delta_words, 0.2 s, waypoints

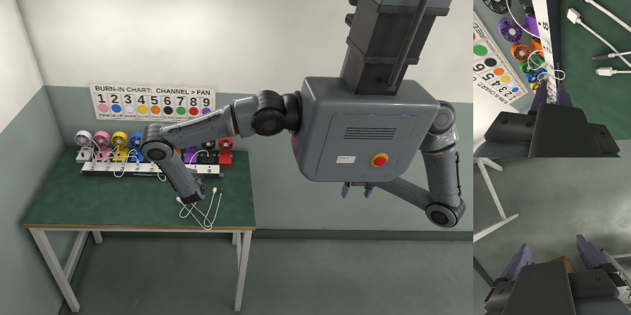R 588 1007 1022, 0 100 0, 100 0 7, 94. L -186 1009 1085, -44 51 74, -24 73 -64, 22. Base. Camera 1133, 4 63 77, 100 -7 0

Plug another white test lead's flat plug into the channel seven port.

R right 0 L right 5 down 6 near 2 tipnear 4 cw 4 tipleft 6
